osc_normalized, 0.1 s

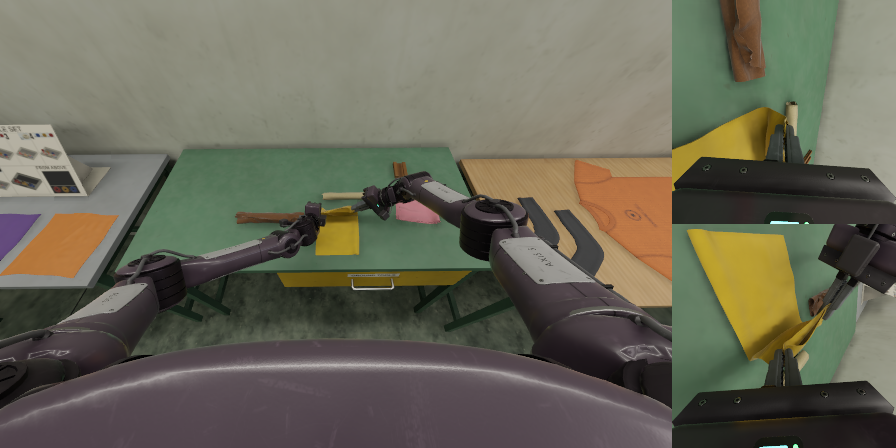R 656 -76 958, 17 73 -66, 15 65 75, 2. L 646 66 958, 81 -13 -57, 56 -9 82, 3. Base. Head 0 56. Camera 129 -1 1642, 55 0 -83, 0 -100 0

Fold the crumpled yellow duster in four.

[-0.038, -0.003, -0.024, -0.009, 0.005, 0.011, 1.00, -0.039, -0.002, -0.027, 0.007, 0.025, 0.000, 0.98, 0.000, 0.000, 0.000, 0.000, 0.000]
